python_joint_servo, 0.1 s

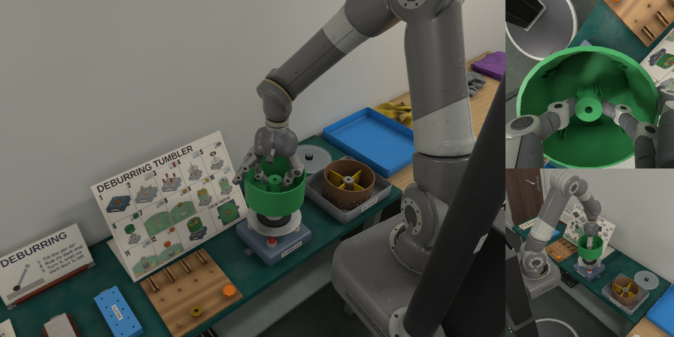R joints 17 23 32 122 -30 47 -30, 493 89 1042, -1 1 -100, 71 70 0, 32, tips 0 -30 175, 30 102 173, 0 25 177, -30 99 175. Torso joints 867. Base. Camera -245 574 1812, 67 -38 -64, -49 -87 -1
arm.servo_j([0.296, 0.397, 0.559, 2.128, -0.520, 0.813, -0.524])
arm.gripper.move(0.032)
arm.move_thumb(0.000, -0.030, 0.175)
arm.move_index(0.030, 0.102, 0.173)
arm.move_middle(0.000, 0.025, 0.177)
arm.move_ring(-0.030, 0.099, 0.175)
torso.move(0.867)
base.move(0.000, 0.000, 0.000)

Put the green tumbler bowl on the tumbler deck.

arm.servo_j([0.285, 0.416, 0.546, 2.135, -0.530, 0.782, -0.501])
arm.gripper.move(0.018)
arm.move_thumb(0.000, -0.005, 0.166)
arm.move_index(0.030, 0.100, 0.174)
arm.move_middle(0.000, -0.012, 0.160)
arm.move_ring(-0.030, 0.095, 0.176)
